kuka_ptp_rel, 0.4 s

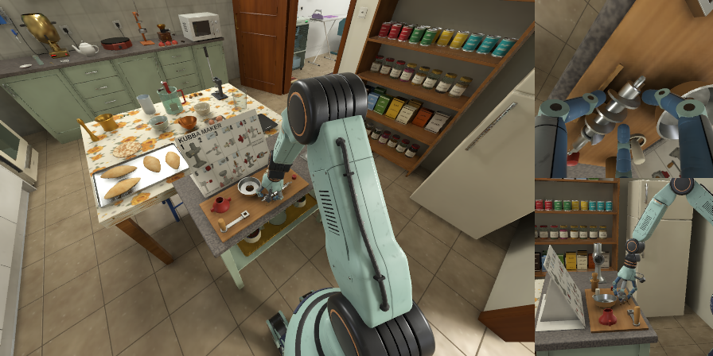R joints 11 35 110 21 16 -50, 498 -78 44, 22 4 -97, 91 34 22, 54, tips 0 -35 147, 31 17 147, -31 17 147. Torso joints 282. Base. Camera 42 173 731, 59 -31 -75, -47 -88 0

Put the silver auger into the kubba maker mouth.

PTP_REL {A1 0.19, A2 0.32, A3 0.21, A4 1.82, A5 -0.67, A6 -0.35}
GRIP(39.2)
SET_thumb({thumb_x 0.0, thumb_y 4.7, thumb_z 0.0})
SET_index({index_x -3.3, index_y -1.8, index_z 0.0})
SET_middle({middle_x 3.3, middle_y -1.8, middle_z 0.0})
